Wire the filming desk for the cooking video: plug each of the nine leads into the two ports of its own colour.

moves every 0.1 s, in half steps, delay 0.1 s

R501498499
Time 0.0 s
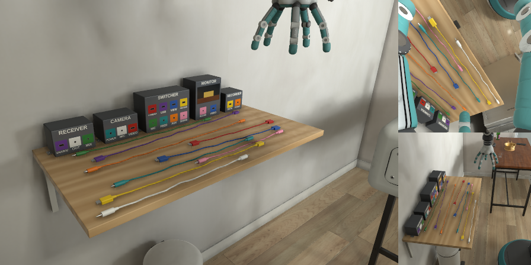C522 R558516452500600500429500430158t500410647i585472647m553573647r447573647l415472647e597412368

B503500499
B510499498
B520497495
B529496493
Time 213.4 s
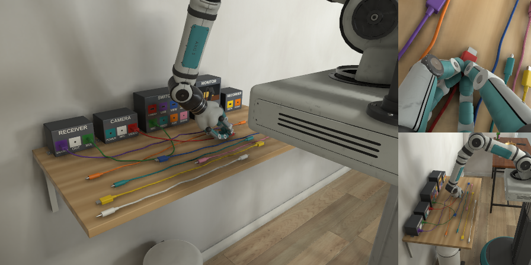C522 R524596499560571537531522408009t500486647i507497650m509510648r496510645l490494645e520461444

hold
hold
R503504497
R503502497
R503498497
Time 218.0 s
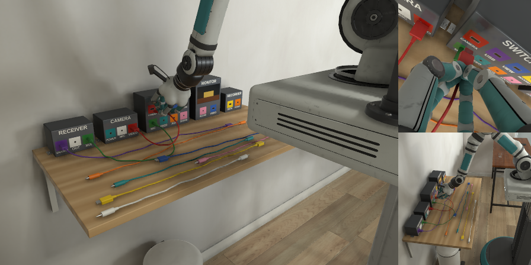C522 R469573495453570553586525543005t500490645i501500647m507508647r496509645l490495645e531437432

Rt500520487i472509476m481474476r515476479l525511480
R503498500t500522484i469510471m479472471r516474475l528512476
Rt500525481i466511467m477469467r518472471l530513472
Rt500520486i472509475m481474475r515476478l525511479
R500498500503502500500t500518488i474509478m482476477r513478481l523510482
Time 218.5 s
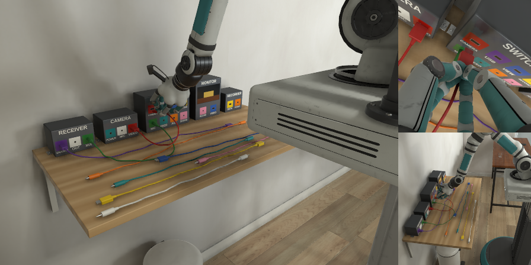C522 R469574496453570553586526543005t500490645i501499647m507508647r496509645l490495645e531438433

R499498501506506500500
R494498502509510498500
R493500504510514496500t500520486i472509476m481474475r515476479l525511480
R493500504510512496500t500522484i469510471m479472471r516474475l528512476
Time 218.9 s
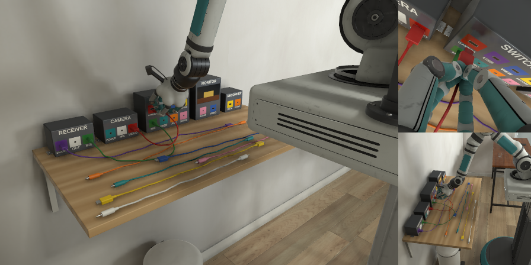C522 R468574496455568558588523541005t500489646i501499647m507508647r496509645l490495645e529439432

R497500503509510498500t500521485i470510473m479473473r516475476l527511477
Rt500518487i474509478m482476477r514478480l523510481
Rl523510482
hold
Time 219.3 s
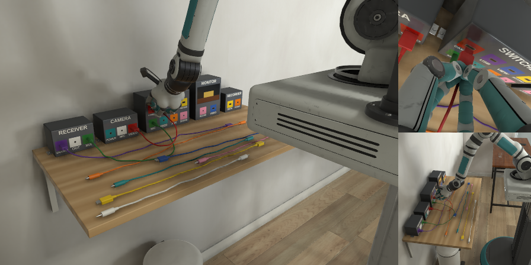C522 R466574497461566565591520535005t500490645i501500646m507508647r496509645l490495645e526441430

hold
Rt500521485i470510474m480473473r516475477l526511478
Rt500523483i467511469m478471469r517473473l529512474
Rt500526481i465512465m476468465r519470469l532513470
Rt500520486i471510475m480473474r515476478l526511479
R501496501499502496500t500518488i474509478m482476477r514478481l523510482
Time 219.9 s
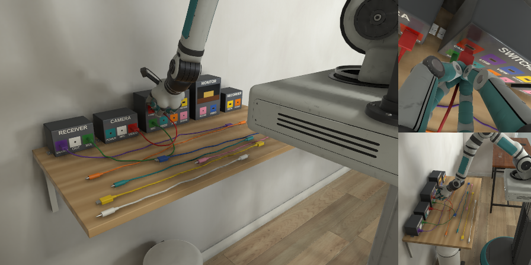C522 R467574497461566565591520535004t500490645i501500646m507508647r496509645l490495645e526441430

R500496503498502491500
R497496503
R497498505t500520487i472509476m481474476r515476479l525511480
R498498507t500522484i469510471m479472471r516474475l528512476
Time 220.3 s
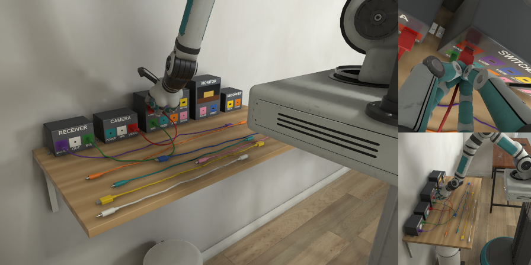C522 R466574498464568564592516534005t500489645i501499647m507508647r496509645l490495645e525440429

R498498507t500525482i466511467m477469467r518471471l531513472
R498498507t500526480i465512465m476468465r519470469l532513470
hold
hold
hold
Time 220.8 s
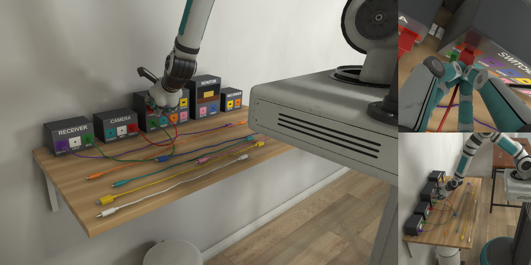C522 R466574498464568564592516534005t500490645i501500646m506508647r496509645l490495645e525441430

R497498508t500533471i457514448m472462449r524464454l540516456
R494498511t500534468i456514443m471461444r525463449l541516451
R491498514i456514442
R489498518t500534468m471461443l541516450
R488498519l542516450
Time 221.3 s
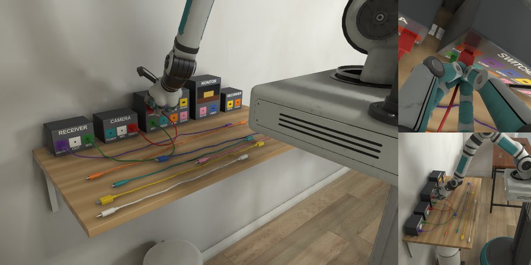C522 R465574498465568564593516534004t500490645i500500646m506509647r496510645l490495645e525441430

R486500520
R487500522
Rr525462448
hold
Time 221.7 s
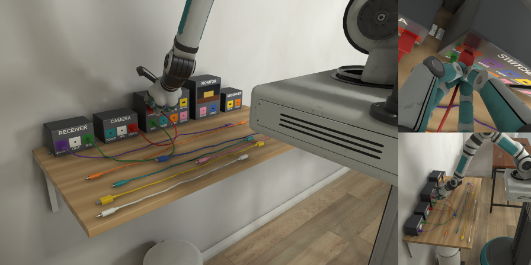C522 R465573499465569563593516534004t500491645i500501646m506509647r496510645l489495645e525441430

hold
R489502518
R491504516
R489504518
R488504519
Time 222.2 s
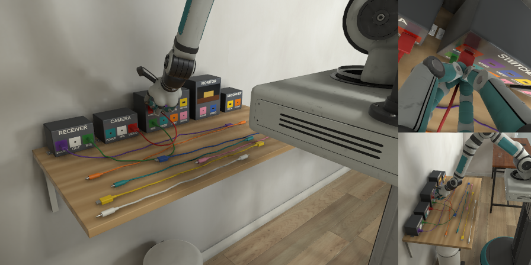C522 R465574499464569564593516534004t500491645i500501646m506509647r496510645l489495645e525441430

hold
hold
R487504522
R487506522
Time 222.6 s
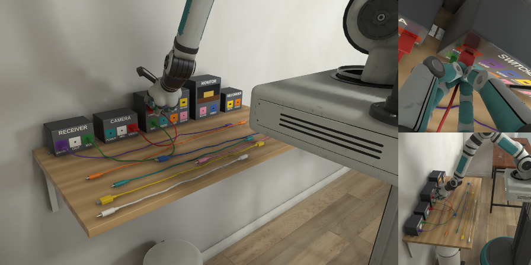C522 R465574499464568564593516534004t500491645i500501646m506509647r496510645l489495645e525441430

R487504522
R486502523i457513444
Rr524462449
Rt500533470
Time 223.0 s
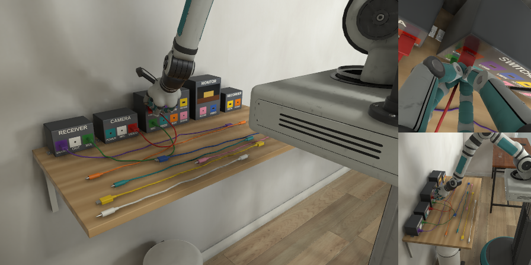C522 R464574499464569563593516534004t500491644i499501645m506509647r496510645l489495645e525442431

hold
hold
R495500510
R500498503t500532470i458513445m472461444r524462450l542516450
R501498501t500524480i468510464m477468462r519469466l534513466
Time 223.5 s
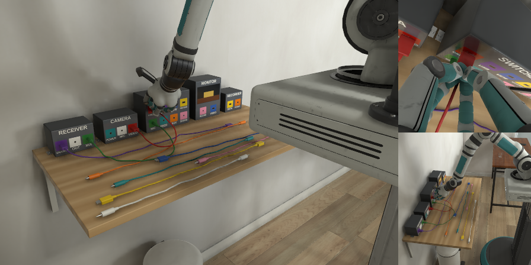C522 R464574499464568564592516534004t500491644i500501645m506509647r496510645l489495645e525442431

Rt500504495i495501490m492489488r505489490l512506490
Rt500489502i518494501m505507499r492506501l492499501
Rt500488502i521493502m506510500r491508502l489498502
Ri519494504r491508503l488498502
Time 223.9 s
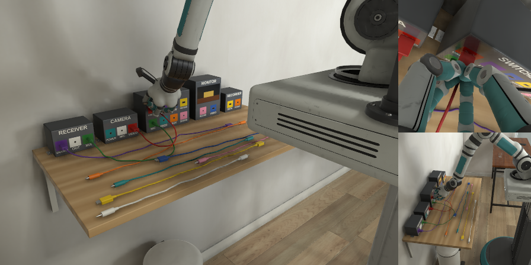C522 R464574500464568564592516534008t500487644i502499643m509509645r496510644l489495644e525442430

Rm503505501r493507503l492498502
Rr497503501l498500501
Rr499501500
R504496496l501500500
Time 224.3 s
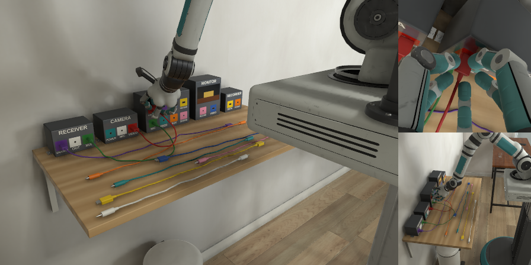C522 R464574500464568564592516534029t500478646i520493646m513517646r486518647l478493647e525442430

R506494495r501499500
R509490492
R513484488t500501500i499501500m499499500r501499500l501500500
R517474483t500504499i495502498m497496498r503496498l506502498
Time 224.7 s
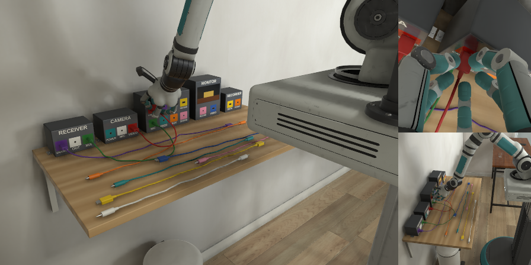C522 R465573499464568564592516534028t500478646i521493647m513518646r487518647l479493647e525440430

R515466478500498500500t500501500i499500500m500499500r501499500l501500500
R514464471500494500500
R512468465500488500500
R505476463499480501500l499500500
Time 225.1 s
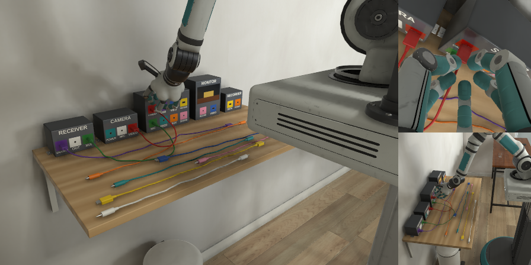C522 R467567494463568563592516536024t500480646i519494646m512516646r488516646l481494646e529434425

R498486462500472503500
R494494460500466503500
R491500457499464501500
R488504457499462501500
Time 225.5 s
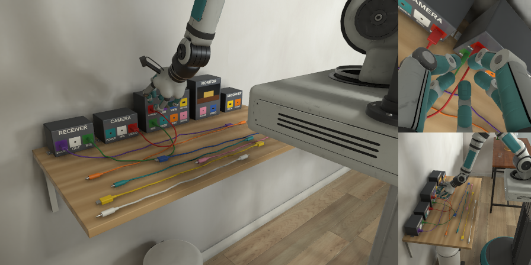C522 R467564485450567555583517553025t500479646i519493646m513516646r488517647l480494646e534430423

R486506454499460501500m500501500
R483508454499458501500
R482510452500456503500
R482512452500454503500
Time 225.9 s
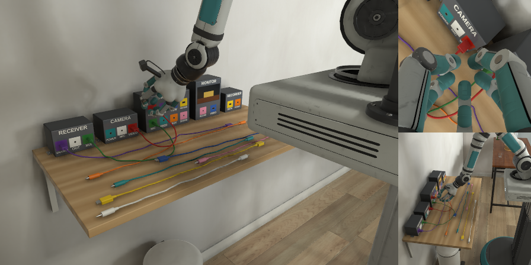C522 R463565475436567538564518575026t500479646i519493646m513517646r488517647l480494646e535430425

R480514451497454503500
R477516450497454503500
R477516450499452501500
R477518450497452500500
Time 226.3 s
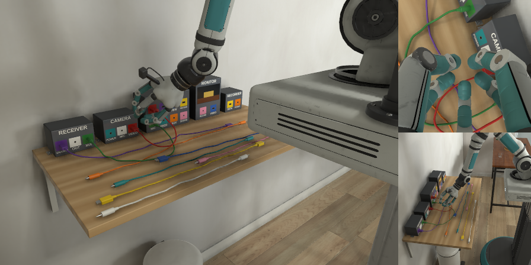C522 R458569463427566514535520592026t500479646i519493646m513517646r488517647l480494646e534433429

R476520452497454500500
R474522453499454501500
R473522452497454503500
R473526452497454500500
